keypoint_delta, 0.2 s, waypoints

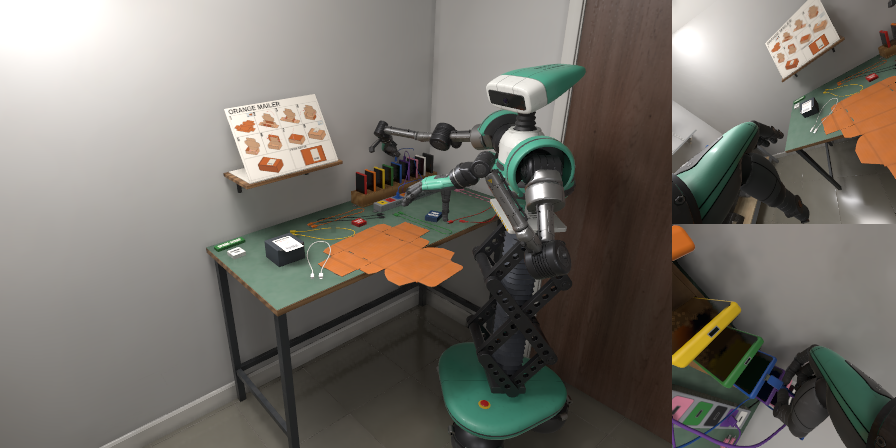R 286 722 2355, 72 68 8, -36 27 89, 1, tips 17 35 107, 18 57 108, 7 44 65, -10 43 58, -22 41 53. L 240 549 1273, -23 96 15, 82 27 -51, 96, tips 15 12 123, 21 -106 124, 4 -106 125, -13 -107 122, -28 -104 102. Base. Camera 1763, -2 42 91, 100 4 0

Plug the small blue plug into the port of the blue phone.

R502501502499502504502499496t500505498i501496498m500500500r500500499l500500500 L500500500 B500500500
